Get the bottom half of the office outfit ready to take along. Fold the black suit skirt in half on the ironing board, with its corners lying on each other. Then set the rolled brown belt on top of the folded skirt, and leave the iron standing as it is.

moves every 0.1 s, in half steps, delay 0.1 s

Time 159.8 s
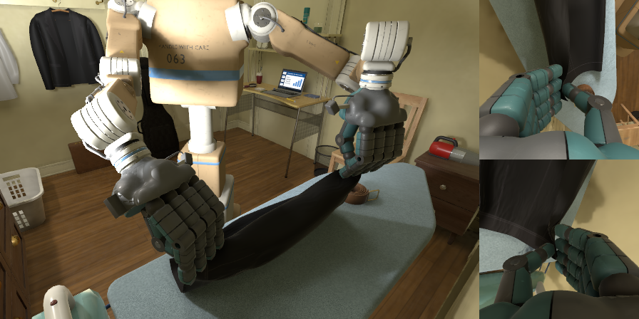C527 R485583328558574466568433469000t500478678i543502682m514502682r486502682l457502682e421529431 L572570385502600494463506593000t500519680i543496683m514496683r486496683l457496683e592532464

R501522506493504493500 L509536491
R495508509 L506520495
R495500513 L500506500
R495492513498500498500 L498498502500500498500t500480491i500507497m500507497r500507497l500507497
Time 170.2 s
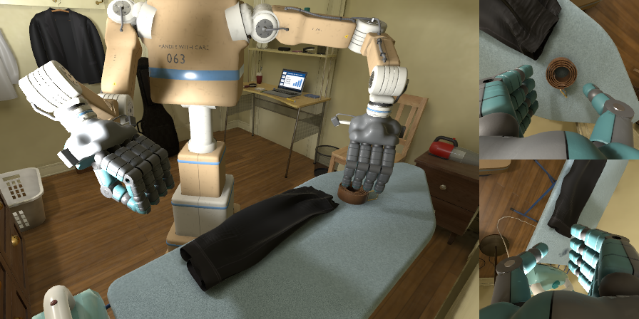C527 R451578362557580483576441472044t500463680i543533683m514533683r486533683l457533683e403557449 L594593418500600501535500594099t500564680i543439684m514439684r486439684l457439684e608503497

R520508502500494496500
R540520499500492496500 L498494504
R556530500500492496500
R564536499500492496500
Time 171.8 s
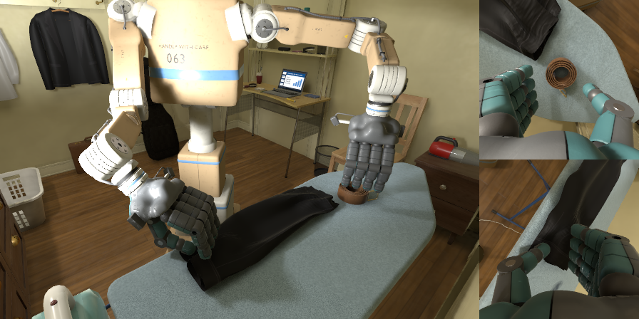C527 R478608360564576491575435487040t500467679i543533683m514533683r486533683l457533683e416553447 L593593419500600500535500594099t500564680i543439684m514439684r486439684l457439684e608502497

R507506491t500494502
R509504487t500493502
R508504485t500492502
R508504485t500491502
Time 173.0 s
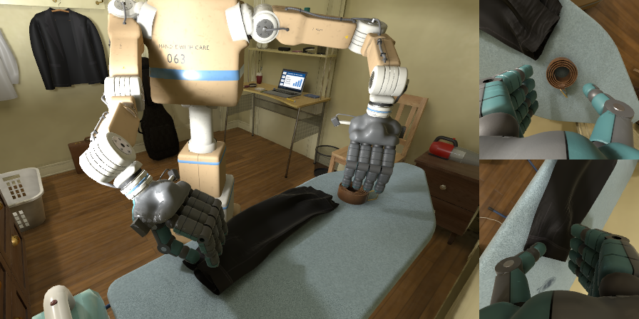C527 R482603352564576491575435486050t500458682i543533683m514533683r486533683l457533683e418542438 L594593418500600501535499594099t500564680i543439684m514439684r486439684l457439684e608503497

R476430521t500505499
R463428530t500507498
R452430536
R446442538t500504499
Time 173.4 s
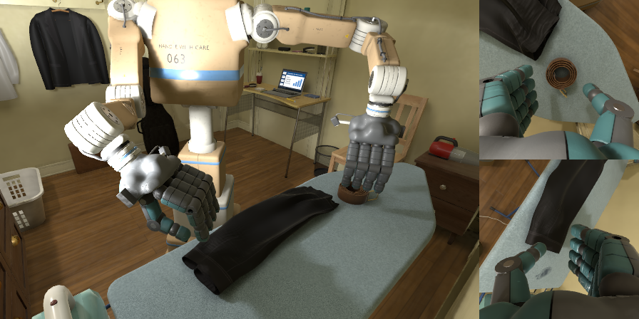C527 R477589357564576490575435487047t500460681i543533683m514533683r486533683l457533683e416549443 L594593418500600501535499594099t500564680i543439684m514439684r486439684l457439684e608502497

R450454534
R469472524
hold
hold
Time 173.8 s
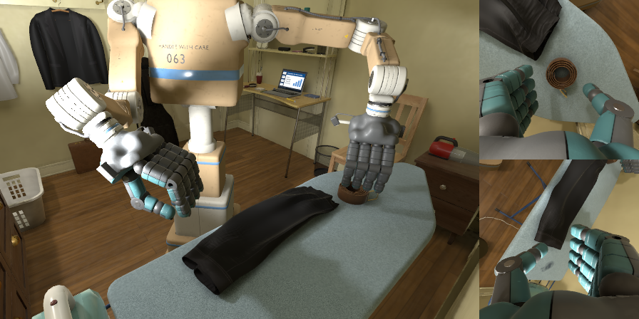C527 R468582362565576490574435487045t500463680i543533683m514533683r486533683l457533683e411555448 L593593418500600501535500594099t500564680i543439684m514439684r486439684l457439684e608502497

R498498502
R494498503
R486500500493496495500
R475506495487494491500
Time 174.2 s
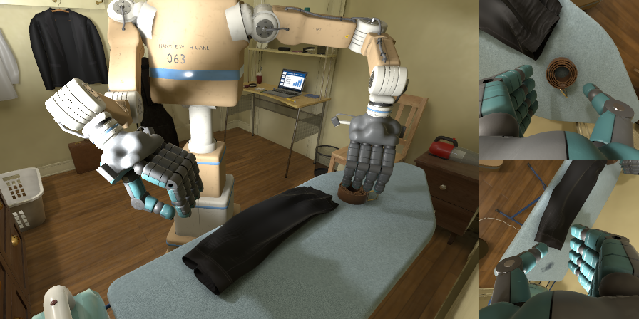C527 R469582362565576491575435487044t500463680i543533683m514533683r486533683l457533683e411555447 L594593418500600501535500594099t500564680i543439684m514439684r486439684l457439684e608502497

R458520487485494490500
R443528480483494490500
R433532478483496488500
R433532478483496488500
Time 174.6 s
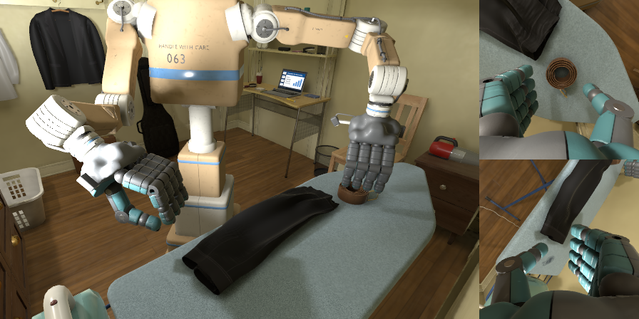C527 R459587358571569485570428499044t500463680i543533683m514533683r486533683l457533683e403557449 L594593418500600501535500594099t500564680i543439684m514439684r486439684l457439684e608502497

R435532477483494490500
R439528477483494490500
R454520483485496490500
R471512491485496492500
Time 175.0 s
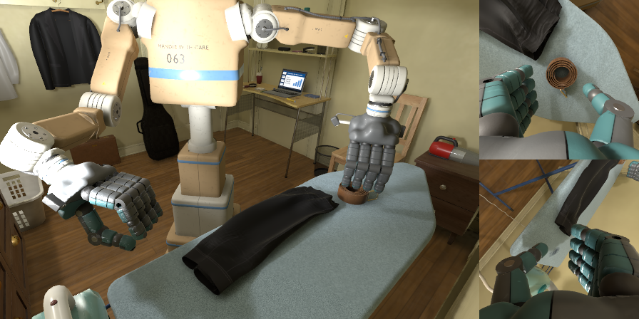C527 R446594353577561481563423511044t500463680i543533683m514533683r486533683l457533683e392557449 L594593418500600501535500594099t500564680i543439684m514439684r486439684l457439684e608502497

R486504500489498495500
R494498503
hold
hold
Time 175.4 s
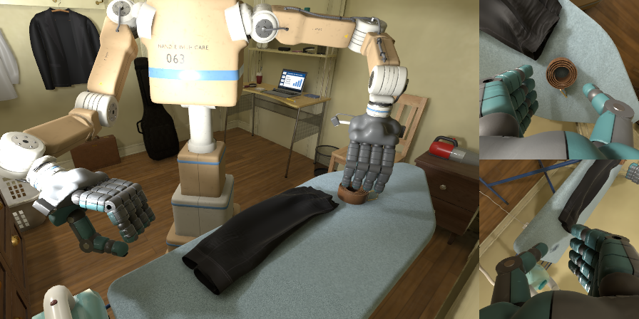C527 R443595352579557478561422516044t500463680i543533683m514533683r486533683l457533683e389557449 L594593418500600501535500594099t500564680i543439684m514439684r486439684l457439684e608502497

L490494499500512500500t500497500i500502500m500502500r500502500l500502500
R496496502 L477494493500526500500t500491500i500508500m500508500r500508500l500508500
R494496503 L458492483500532498500t500488500i500512500m500512500r500512500l500512500
R492496503 L440492473500532498500t500488500i500512500m500512500r500512500l500512500
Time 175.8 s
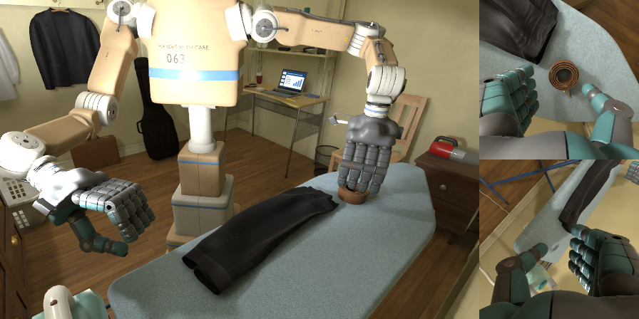C527 R443595352579557478561422516044t500463680i543533683m514533683r486533683l457533683e389557449 L591593417500600501546499589092t500561680i543443684m514443684r486443684l457443684e608506496

R490496503 L432492468500532500500t500488500i500512500m500512500r500512500l500512500
R490496503 L432494466500530500500t500488500i500512500m500512500r500512500l500512500
R491496505 L432494466498530500500t500488500i500512500m500512500r500512500l500512500
R491496505 L432492468498532502500t500488500i500512500m500512500r500512500l500512500
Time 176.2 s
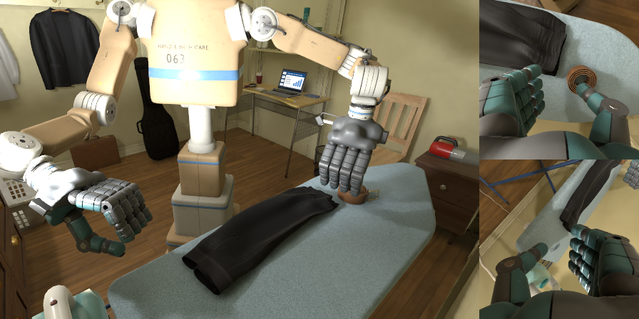C527 R442595352579557478561422516044t500463680i543533683m514533683r486533683l457533683e388557449 L577592409500600501565499576066t500548680i543457684m514457684r486457684l457457684e602525490

R491494505 L434492469498532502500t500488500i500513500m500513500r500513500l500513500
R492494503 L434492467498530502500t500488500i500506500m500506500r500506500l500506500
R492496503 L432492468496530502500t500494500i500506500m500506500r500506500l500506500
R492496503 L432492468494532505500t500495500i500504500m500504500r500504500l500504500
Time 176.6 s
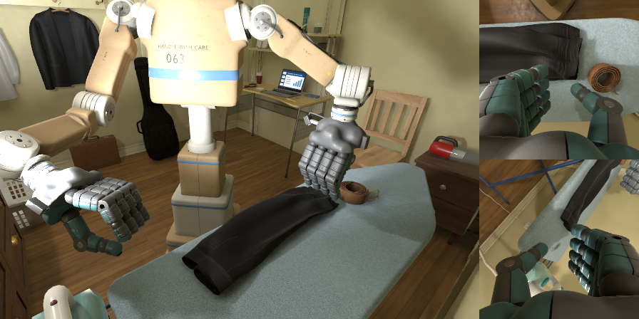C527 R440595352579557478561422516044t500463680i543533683m514533683r486533683l457533683e387557450 L562591401499600499581501559042t500537681i543469684m514469684r486469684l457469684e592542480

R491496505 L434492467493532505500t500499500i500501500m500501500r500501500l500501500
R491494505 L434492467493530507500t500494498i500503499m500503499r500503499l500503499
R493494505 L434492467491530507500t500497500i500501500m500501500r500501500l500501500
R492496503 L434490467489530507500t500496499i500502499m500502499r500502499l500502499
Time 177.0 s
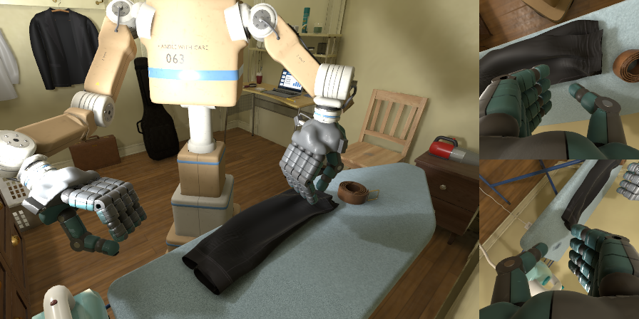C527 R438595352579557478561422516044t500463680i543533683m514533683r486533683l457533683e386557450 L548590394494600496592507538036t500533680i543472683m514472683r486472683l457472683e580552471

R492496503 L434490467489530507500t500493498i500504499m500504499r500504499l500504499
R490494503 L434490467489530507500t500499500i500500501m500500501r500500501l500500501
R490494503 L434490467487532508500t500498500i500501500m500501500r500501500l500501500
R492496503 L434490467487532506500t500502502i500498501m500498501r500498501l500498501
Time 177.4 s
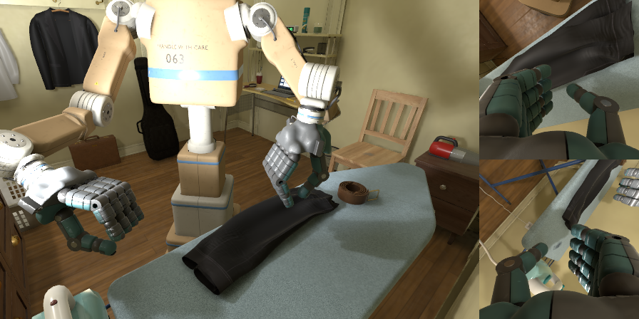C527 R437595352579557478561422516044t500463680i543533683m514533683r486533683l457533683e386557450 L534589386487599490598514515030t500529679i543474683m514474683r486474683l457474683e569559464

R493496505 L434492469486530504500t500501501i500499500m500499500r500499500l500499500
R493494505 L434492467488530503500
R491496505 L434494467488530501500
R490496503 L432494468488530501500
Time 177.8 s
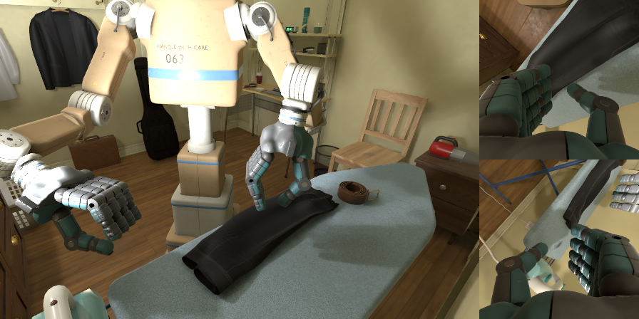C527 R435594352579557478561422516044t500463680i543533683m514533683r486533683l457533683e385557450 L520588378481597485598517490032t500531680i543473684m514473684r486473684l457473684e557563458

R490496503 L432498468488530499500
R492494503 L434500467490530497500
R493494505 L434502467491528495500
R493496505 L434506467495528493500
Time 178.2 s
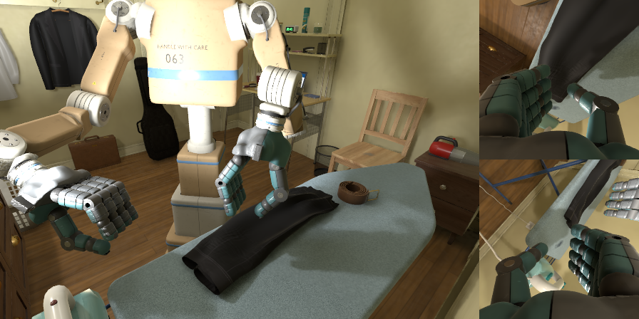C527 R434594352579557478561422516044t500463680i543533683m514533683r486533683l457533683e384556450 L506588370479596483593514467032t500531680i543472684m514472684r486472684l457472684e542566452

R493496505 L432512468497530488500
R492496503 L432514468500530486500
R492494503 L434520467504530483500
R493494505 L438524467506530483500
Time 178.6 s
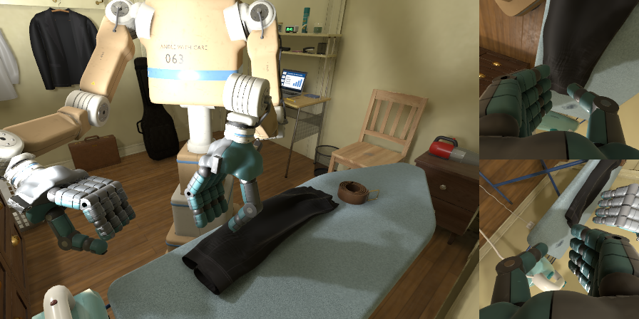C527 R432594352579557478561422516044t500463680i543533683m514533683r486533683l457533683e383556450 L491592363484598487585507447032t500531680i543472684m514472684r486472684l457472684e525565445

R493496505 L440530471506530483500
R493496505 L444530472508530483500
L460524481510530485500
R498494504 L475514489509528487500
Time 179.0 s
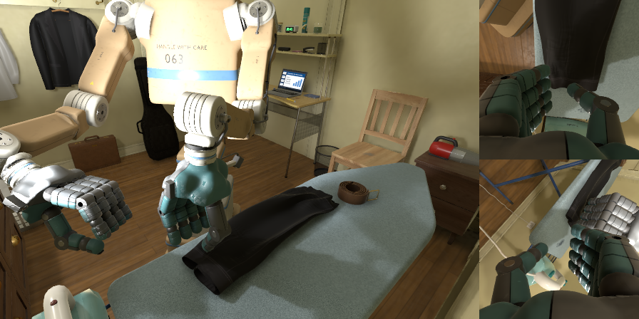C527 R430594352579557478561422516044t500463680i543533683m514533683r486533683l457533683e382556450 L479599356495600496570501429032t500531680i543472684m514472684r486472684l457472684e509557436

L492504497505518491500
L500498502
hold
hold
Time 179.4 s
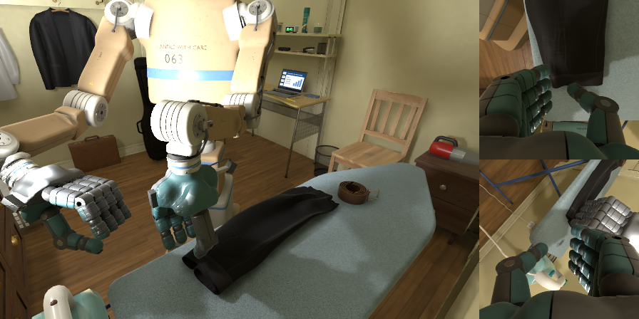C527 R430594352579557478561422516044t500463680i543533683m514533683r486533683l457533683e381556450 L477601355501600501562500422032t500531680i543472684m514472684r486472684l457472684e503551432

hold
hold
R504496502 L502498502
L504498502
hold
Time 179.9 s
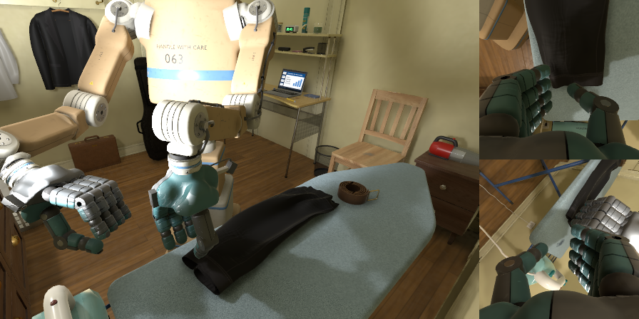C527 R430594352579557478561422516044t500463680i543533683m514533683r486533683l457533683e382556450 L477601355500600500562500422032t500531680i543472684m514472684r486472684l457472684e504551432

hold
hold
L500510502
L500524500
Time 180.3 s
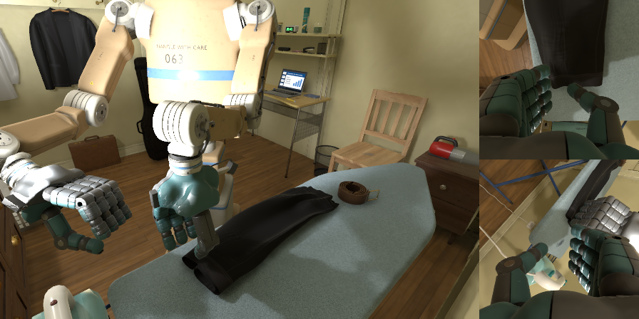C527 R430594352579557478561422516044t500463680i543533683m514533683r486533683l457533683e382556450 L477601354500600500562500422032t500531680i543472684m514472684r486472684l457472684e504551432

R502496504 L500538502
L500540502
L500538504
L500530504
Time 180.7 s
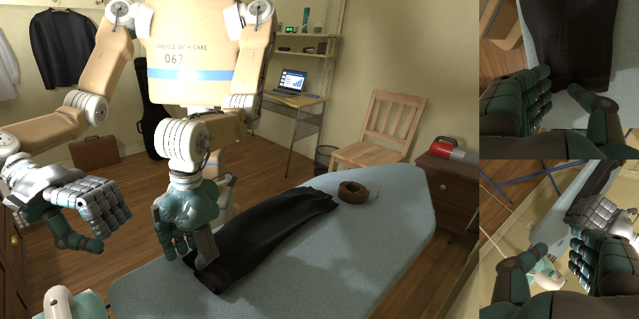C527 R431594352579557478561422516044t500463680i543533683m514533683r486533683l457533683e382556450 L477609354501600500563500422032t500530680i543472684m514472684r486472684l457472684e503552433

L501526506t500502501
hold
Lt500504502
hold
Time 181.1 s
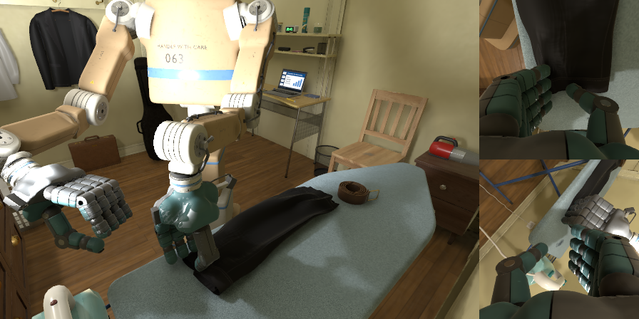C527 R431594352579557478561422516044t500463680i543533683m514533683r486533683l457533683e382556450 L477610353502600498563497422030t500528679i543472684m514472684r486472684l457472684e503552433

L499520510t500505503
L499518510t500502502i500503500m500503500r500503500l500503500
L501512508t500499502i500505500m500505500r500505500l500505500
L502504504t500498501i500505500m500505500r500505500l500505500
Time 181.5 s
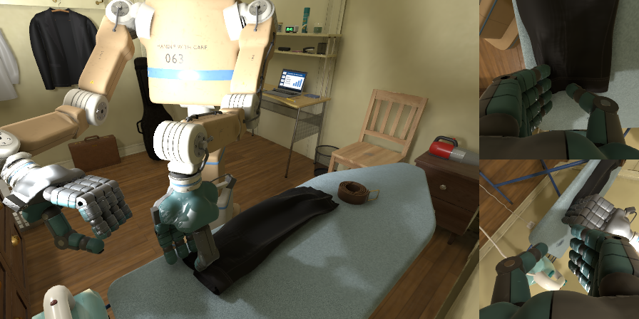C527 R431594352579557478561422516044t500463680i543533683m514533683r486533683l457533683e382556450 L477610353502600498563497422029t500528679i543473684m514473684r486473684l457473684e503552433

L504504504i500505500m500505500r500505500l500505500
L506504503t500498501i500505500m500505500r500505500l500505500
L506504503t500498501i500505500m500505500r500505500l500505500
L506504501i500505500m500505500r500505500l500505500
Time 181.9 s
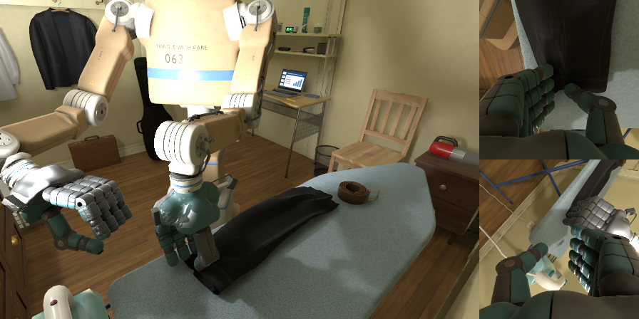C527 R430594352579557478561422516044t500463680i543533683m514533683r486533683l457533683e382556450 L477609352501600499563499422019t500524679i543479684m514479684r486479684l457479684e503551432

L508504499t500498502i500506500m500506500r500506500l500506500
L510506499t500498501i500506499m500506499r500506499l500506499
L510506499t500498501i500506499m500506499r500506499l500506499
L508506499t500497501i500506500m500506500r500506500l500506500
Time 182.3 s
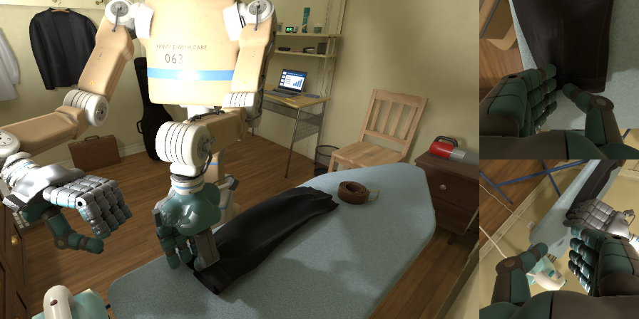C527 R430594352579557478561422516044t500463680i543533683m514533683r486533683l457533683e382556450 L478609352501600500562499422010t500520679i543484684m514484684r486484684l457484684e504550431

Li500505500m500505500r500505500l500505500
L506504503t500498501i500505500m500505500r500505500l500505500
Lt500498502i500506500m500506500r500506500l500506500
L505504506i500506500m500506500r500506500l500506500
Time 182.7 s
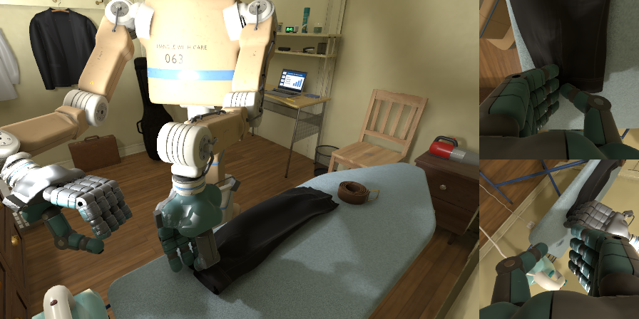C527 R431594352579557478561422516044t500463680i543533683m514533683r486533683l457533683e382556450 L479609351501600500562499422000t500516679i543490684m514490684r486490684l457490684e504550431

L505502506t500498502i500505500m500505500r500505500l500505500
L505500506t500497501i500504500m500504500r500504500l500504500
L505494506t500496501
L505488506t500496500
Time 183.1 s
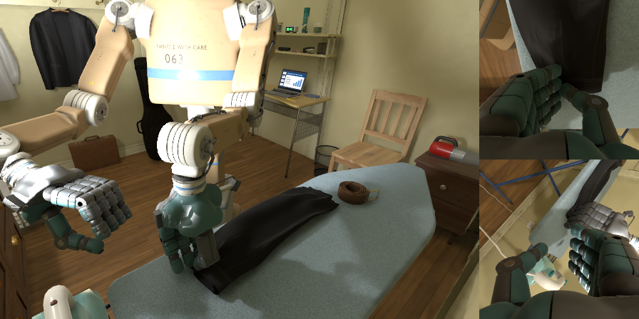C527 R430594352579557478561422516044t500463680i543533683m514533683r486533683l457533683e382556450 L479609351500600500562500422000t500513680i543494684m514494684r486494684l457494684e504550431

L504476504t500495500i500502499r500502499l500502499
L502462504t500498499m500502499
L500450504t500490495i500506497m500506497r500506497l500506497
L500448504t500481491i500510496m500510496r500510496l500510496
